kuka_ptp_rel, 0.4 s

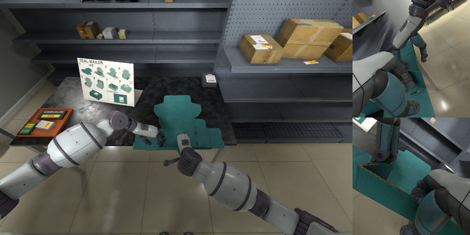R joints 29 31 -56 119 -18 -74 65, 528 -33 741, 22 0 -97, 97 0 22, 62, tips 21 17 153, 30 99 155, 6 100 154. L joints 43 49 -47 108 81 -56 -50, 539 127 778, 2 -11 -99, -12 99 -11, 31, tips 21 -32 153, 30 -83 154, 6 -85 155. Torso joints 510. Base. Head 0 52. Camera 167 0 1474, 62 0 -78, 0 -100 0

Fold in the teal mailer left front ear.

R: PTP_REL {A1 0.03, A2 -0.06, A3 -0.01, A4 -0.06, A5 0.01, A6 -0.03, A7 -0.03}
R: GRIP(65.6)
R: SET_index({index_x 0.0, index_y 0.0, index_z -1.1})
R: SET_middle({middle_x 0.0, middle_y -1.3, middle_z -0.1})
L: PTP_REL {A1 0.71, A2 -2.49, A3 -1.36, A4 -0.56, A5 -0.52, A6 -1.98, A7 3.21}
L: GRIP(32.5)
L: SET_index({index_x 0.0, index_y -1.0, index_z -0.2})
